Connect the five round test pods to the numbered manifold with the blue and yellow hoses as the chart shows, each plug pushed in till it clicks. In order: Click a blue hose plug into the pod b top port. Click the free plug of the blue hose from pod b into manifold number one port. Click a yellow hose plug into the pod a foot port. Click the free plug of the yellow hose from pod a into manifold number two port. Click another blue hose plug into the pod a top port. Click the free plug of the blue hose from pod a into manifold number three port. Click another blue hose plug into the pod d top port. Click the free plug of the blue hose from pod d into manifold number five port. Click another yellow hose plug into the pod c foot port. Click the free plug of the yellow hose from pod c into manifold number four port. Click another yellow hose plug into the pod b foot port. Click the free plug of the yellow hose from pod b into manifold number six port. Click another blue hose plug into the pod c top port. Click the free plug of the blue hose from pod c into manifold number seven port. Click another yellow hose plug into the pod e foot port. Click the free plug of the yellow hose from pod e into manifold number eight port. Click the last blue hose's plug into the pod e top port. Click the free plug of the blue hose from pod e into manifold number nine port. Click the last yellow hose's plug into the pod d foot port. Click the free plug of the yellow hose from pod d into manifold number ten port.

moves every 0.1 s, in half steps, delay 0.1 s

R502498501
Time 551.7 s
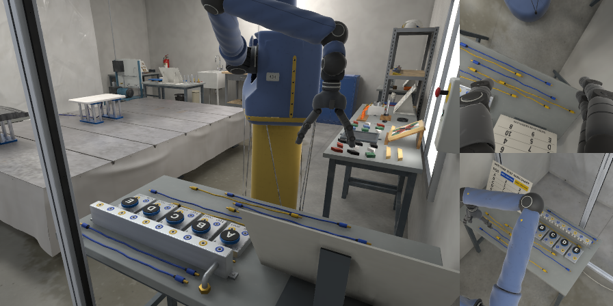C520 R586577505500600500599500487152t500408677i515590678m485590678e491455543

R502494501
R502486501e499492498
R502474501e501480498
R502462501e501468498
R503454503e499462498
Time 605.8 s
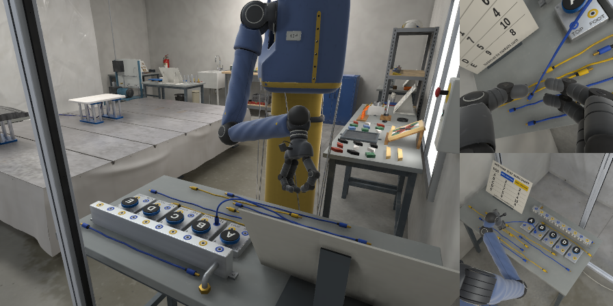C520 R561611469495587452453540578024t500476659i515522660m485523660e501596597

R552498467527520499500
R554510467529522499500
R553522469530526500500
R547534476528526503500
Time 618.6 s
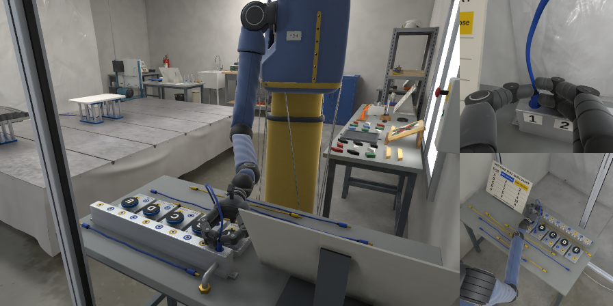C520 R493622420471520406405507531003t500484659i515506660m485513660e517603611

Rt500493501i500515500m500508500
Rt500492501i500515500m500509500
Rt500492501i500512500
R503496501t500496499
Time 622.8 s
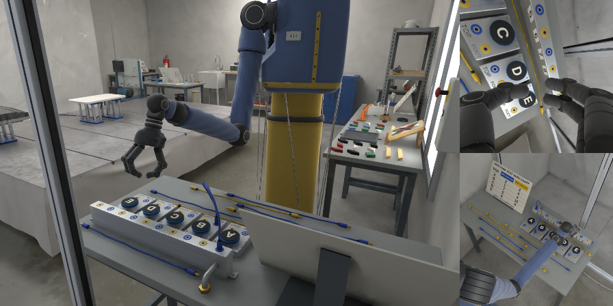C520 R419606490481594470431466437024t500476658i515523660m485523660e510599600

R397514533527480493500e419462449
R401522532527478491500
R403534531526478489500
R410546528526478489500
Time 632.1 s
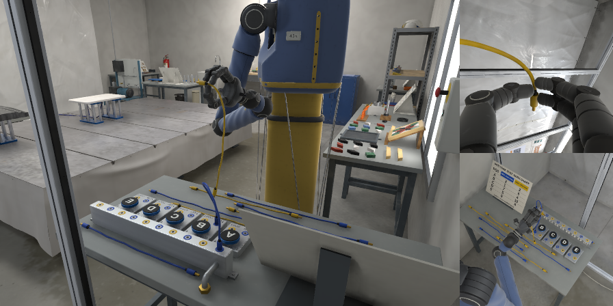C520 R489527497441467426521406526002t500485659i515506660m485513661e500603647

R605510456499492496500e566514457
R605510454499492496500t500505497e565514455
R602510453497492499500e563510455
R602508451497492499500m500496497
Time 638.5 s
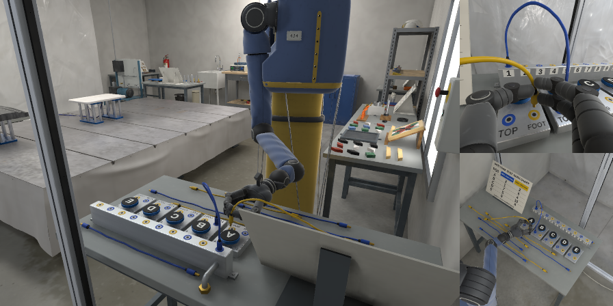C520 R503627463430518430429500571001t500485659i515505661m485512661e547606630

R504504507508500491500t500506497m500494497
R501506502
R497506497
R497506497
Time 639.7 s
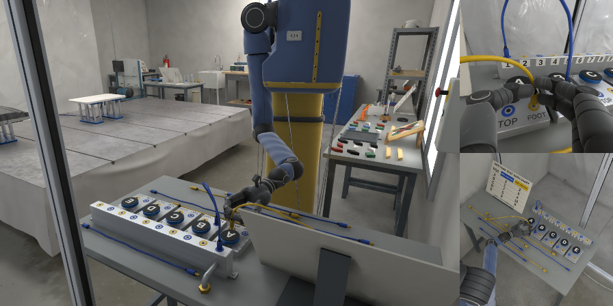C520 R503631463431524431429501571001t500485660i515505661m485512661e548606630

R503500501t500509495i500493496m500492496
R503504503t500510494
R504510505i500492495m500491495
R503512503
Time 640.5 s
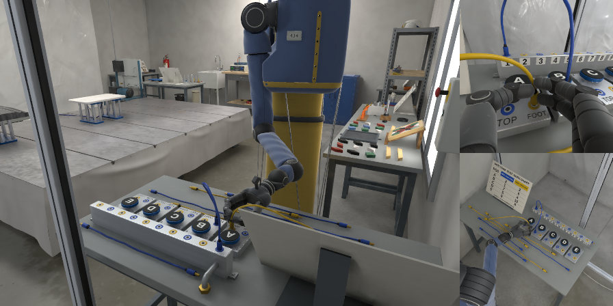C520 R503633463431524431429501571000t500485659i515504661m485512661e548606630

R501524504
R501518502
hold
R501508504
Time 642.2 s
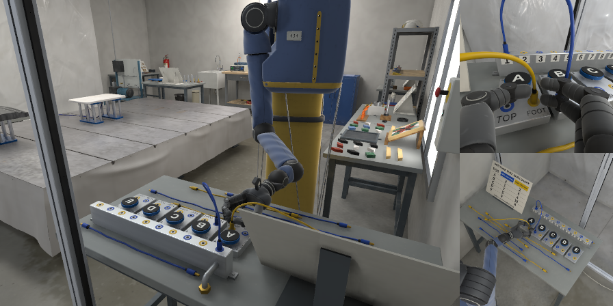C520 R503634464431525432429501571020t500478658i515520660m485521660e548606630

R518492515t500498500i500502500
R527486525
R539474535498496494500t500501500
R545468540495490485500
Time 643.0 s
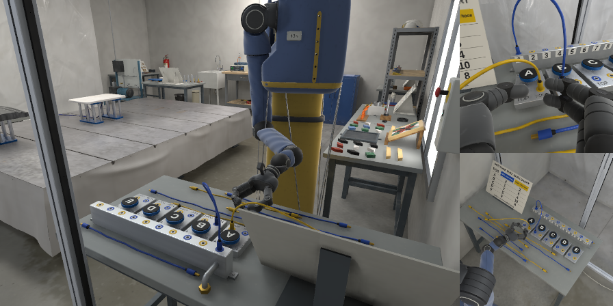C520 R515626474447534422423520561024t500476658i515522660m485523660e547607649

R519464513489478468500
R518464511489478468500e434498554
R520464510488478466500e428496550
R522462507487478467500e428494543
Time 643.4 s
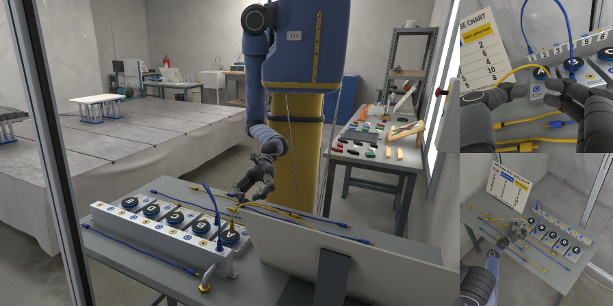C520 R519619476468539414423542548024t500476658i515522660m485523660e536606659

R525464506487478468500e429494539
R534466506489478468500e431494532
R540468501488480466500e438494523
R546472499490480465500
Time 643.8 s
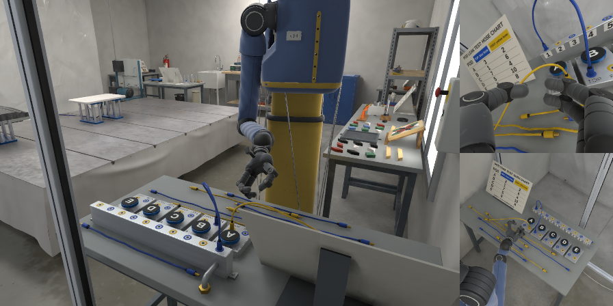C520 R526612477489537408429562534024t500476658i515522660m485523660e525605665

R558478495490480465500
R568484489494482464500
R582488481500484464500
R595486470507488466500e514508453
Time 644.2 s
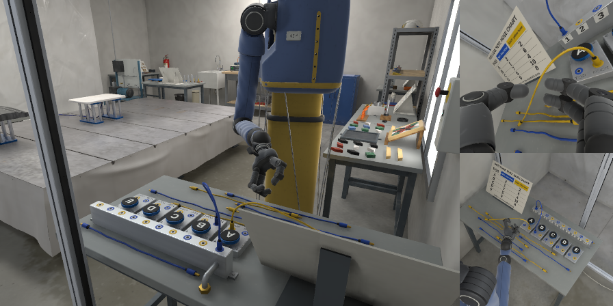C520 R540609475508534406444579524024t500476658i515522660m485523660e522605664

R601488461518496471500e543510435
R603490456526502478500e570510419
R594490460532508487500e584508412
R585492463535512492500e584504406
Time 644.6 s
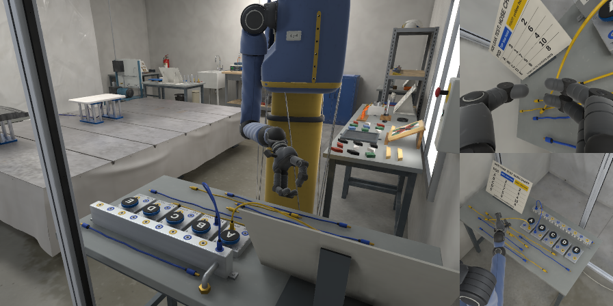C520 R560608466514547413458582538024t500476658i515522660m485523660e536607649

R574492469537514496500e565498400
R565490474534514499500e532494390
R556492479532514502500e494492382
R549498481528514503500e462486369
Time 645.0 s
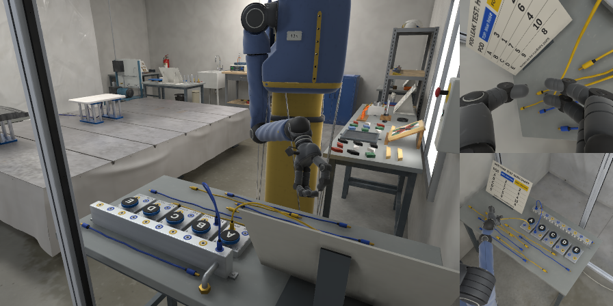C520 R574607461507566425464572560024t500476658i515522660m485523660e544606629

R544500481526514502500e452478360
R539504485524514502500e445472356
R535504486524514502500
R532508487522512503500
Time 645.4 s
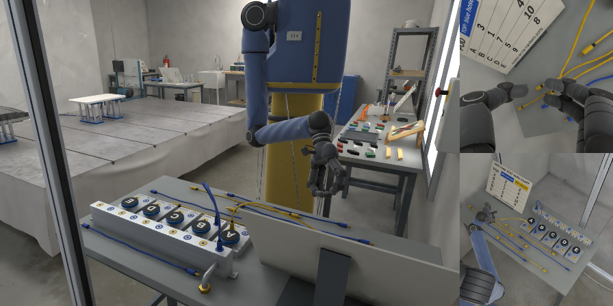C520 R582608458500577436470561573024t500476658i515522660m485523660e534602602

R529510486522512503500
R527514487522514503500e421428349
R523516486523514505500e431426365
R519522487525514504500e461434393
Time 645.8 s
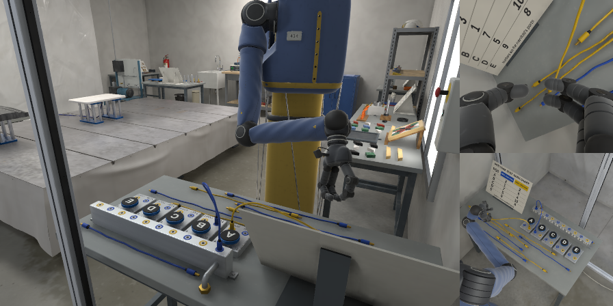C520 R587612455492585447476550584024t500476658i515522660m485523660e519588574

R523528488528518503500e503442408
R525538487533522504500e532450419
R521542488534524506500e550458435
R516546492532524506500e559466450
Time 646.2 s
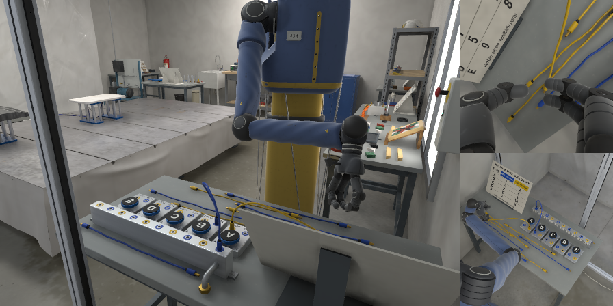C520 R591621453482593468489531595024t500476658i515522660m485523660e522577556

R513548495528524507500e567472462
R509548497523522507500
R504538499515514506500
R503526501
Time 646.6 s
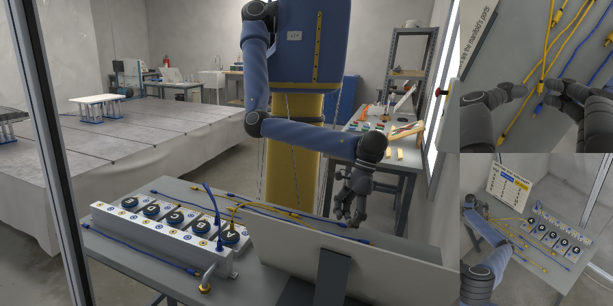C520 R593631452474596487502514599024t500476658i515522660m485523660e533572550

R501512504
hold
hold
hold
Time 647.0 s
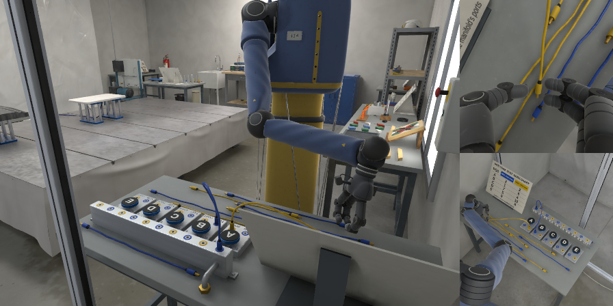C520 R593633452474596487502514599024t500476658i515522660m485523660e535573551

R499510503501502502500
R497524503
R495532504503502503500
R497530505503502503500
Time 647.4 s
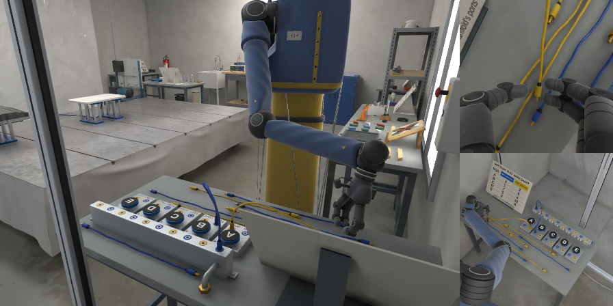C520 R592637453472595489503513599024t500476658i515522660m485523660e537574552

R497532503
R494534502
R494528500
R498518501
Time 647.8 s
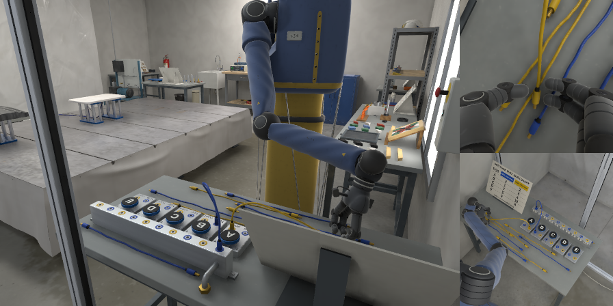C520 R590644452472595490504512599024t500476658i515522660m485523660e542577556

hold
R501500502
Rm500500501
hold
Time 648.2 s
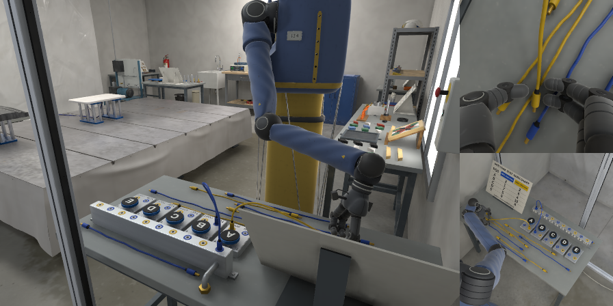C520 R590646452472595490504512599024t500476658i515522660m485523659e543578557

hold
Rm500500501
Rt500505500i500496500m500496500
hold
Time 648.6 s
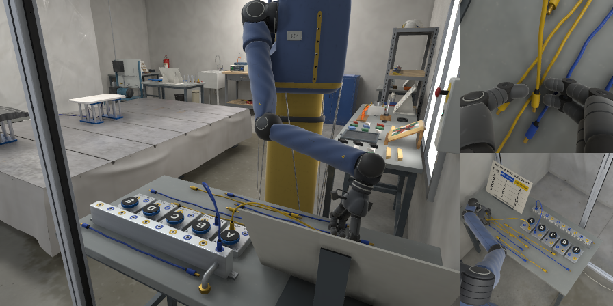C520 R590646452472595490504512599023t500477658i515522660m485522660e543578557

Ri500496500m500495500
Rt500503500i500496500m500496500
Rt500503500i500496500m500496500
Rt500503500i500496501m500496501
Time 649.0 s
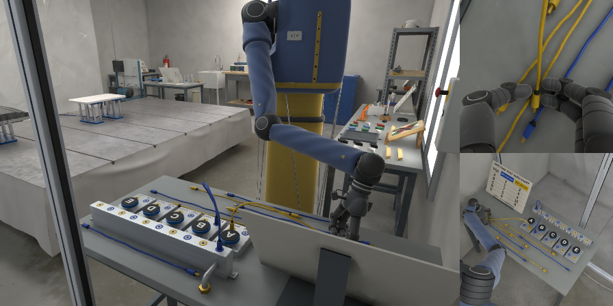C520 R590646452472595490504512599012t500482659i515517660m485517659e543578557

Rt500503500i500496501m500496501
Rt500504500i500495500m500496500
Rt500504500i500495500m500495500
Rt500499500i500495500m500500499
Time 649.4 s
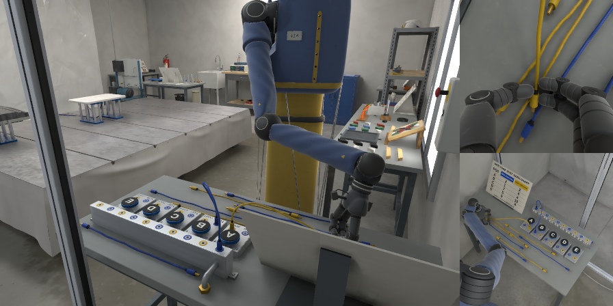C520 R590646452472595490504512599005t500485659i515512660m485514660e543578557

Ri500495500
Ri500494499m500501499
Ri500494499
Rt500502499i500499499
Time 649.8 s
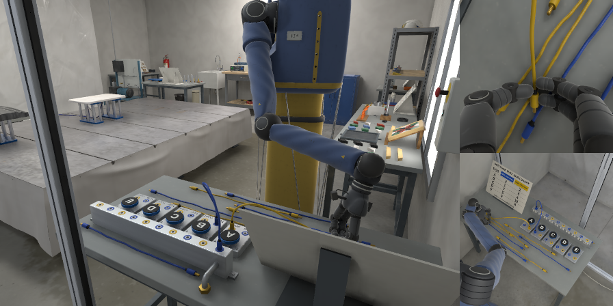C520 R590646452472595490504512599005t500483659i515507661m485514659e543578557

Rt500504498i500498498m500498499
hold
R501490502500498500500m500498500
R495476504498494501500t500503499
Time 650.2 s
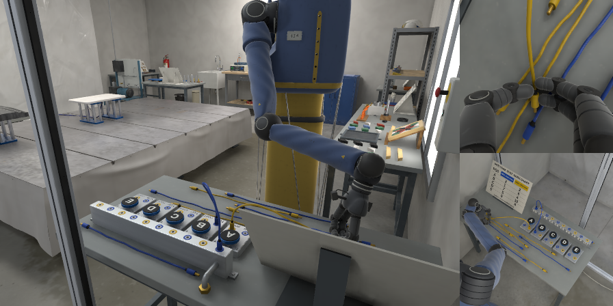C520 R590645453472595489503512599004t500484658i515507660m485514659e542578556

R491464503498486501500
R487458505496476501500m500498499
R485460505496468501500t500503498
R485462507494464502500
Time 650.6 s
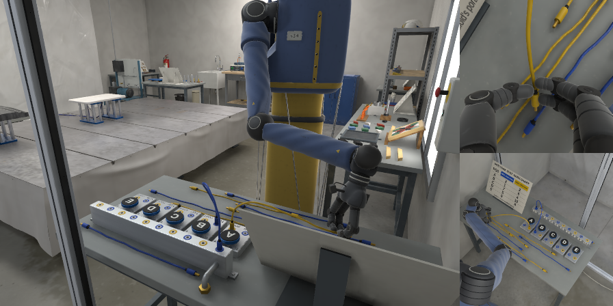C520 R587638453473595483487514598003t500485659i515507660m485514660e532578557

R487462506494462502500
R485460507493460504500
R482460508491462505500
R480462509491462505500
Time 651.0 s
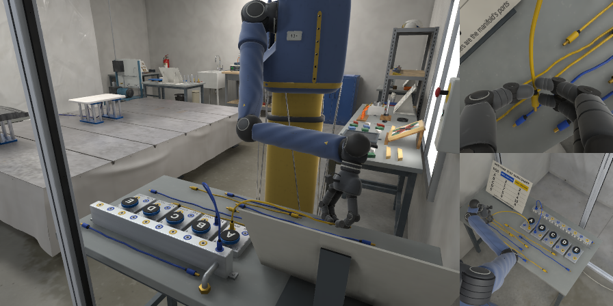C520 R584630454477593471461518590003t500485658i515507660m485514660e521581562

R478460510489462506500
R479460512488464508500
R475460513486464509500
R470458512486466509500
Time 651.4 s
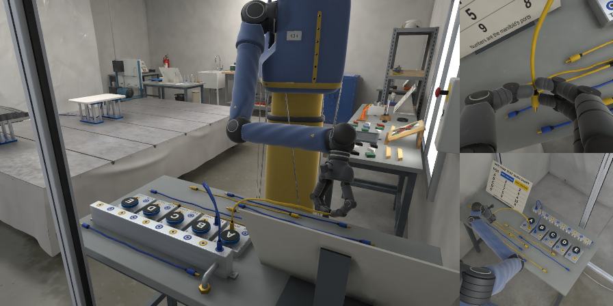C520 R579622456482589458437522574003t500485658i515507660m485514660e510585570

R468458517484466510500
R464458519483466512500
R458462520483466512500
R455464522482466510500
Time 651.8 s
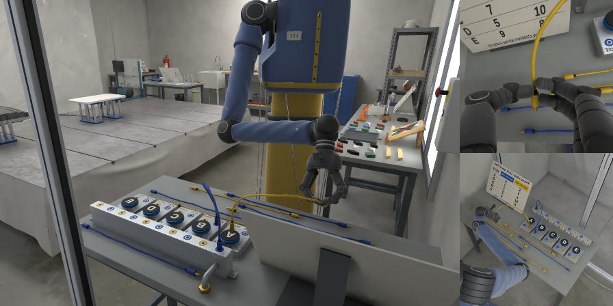C520 R571613458488583445419524554003t500485658i515507660m485514660e501590583

R448466528480468511500e507558639
R443468532479468512500e505552650
R438470529476470510500e508546656
R433474531475472508500e517540655
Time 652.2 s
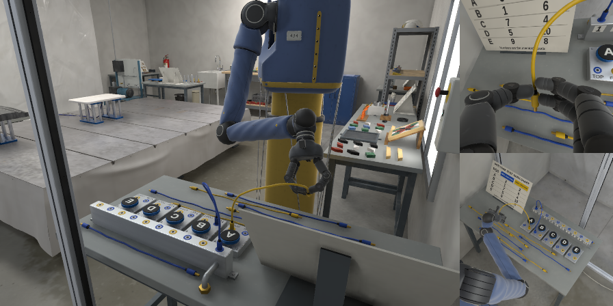C520 R560606463497574433408523530003t500485658i515507660m485514660e501600611

R433472533475474508500t500503499e522530645
R431472534475476506500e532522633
R429472535476476504500e528514619
R420470538476476504500e498502600
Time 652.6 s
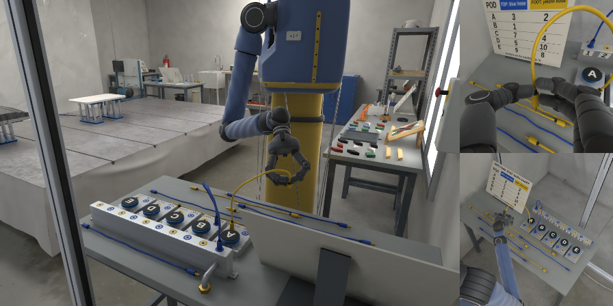C520 R546600469506562422403522510003t500485659i515507660m485514660e505604637

R410468541475476502500e449488585
R405468543475476500500e407474576
R403466544476476498500i500497499
R400466542477478495500
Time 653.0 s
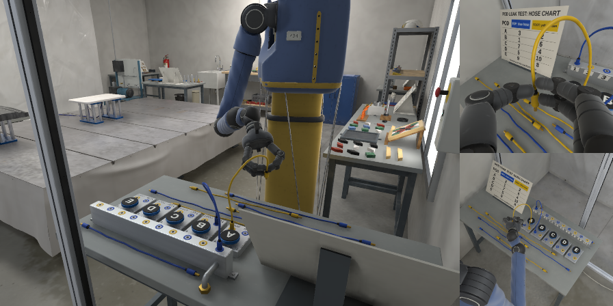C520 R527593478519548414403520490003t500485659i515507660m485514660e490600653

R397466539479480494500
R395470534479482494500m500497499
R393478526481482494500
R388486517483484493500
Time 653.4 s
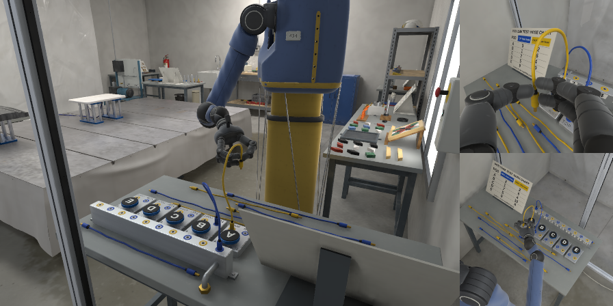C520 R505587484532535412406521474003t500485659i515507660m485514660e470590665

R387496504484488495500
R391510490484492495500t500504498
R393522477484492497500
R405532463485494499500
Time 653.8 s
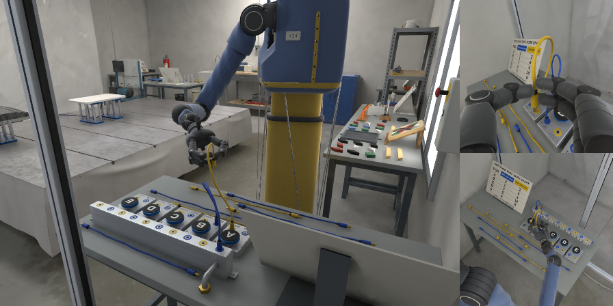C520 R483588483540524412409521464003t500485659i515507660m485514660e460584666

R411540450485496501500
R434546436488500502500
R457548422489502504500e497508423
R494546413489504504500
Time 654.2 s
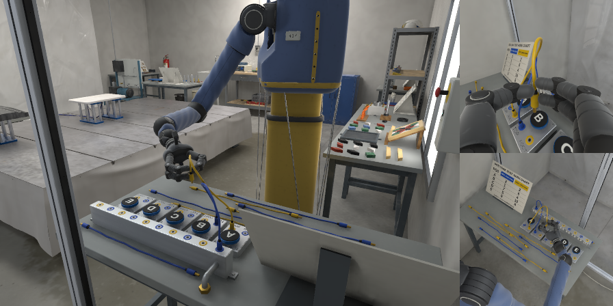C520 R468598469542515411410517460003t500485659i515507660m485514660e457584653

R526540409487506506500
R549536407488508508500
R553530406489508510500
R550530405489510512500
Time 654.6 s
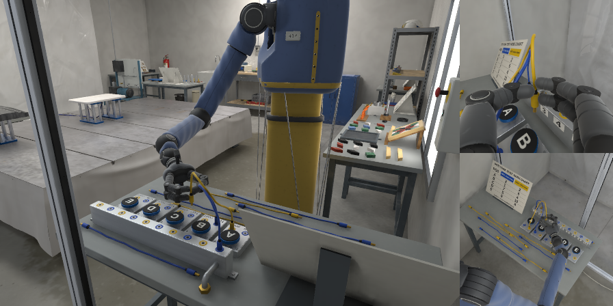C520 R474606450539509408408509462002t500486658i515507660m485514660e466590636

R545528402491510511500
R539526411492510509500
R531520424496508506500
R522514448
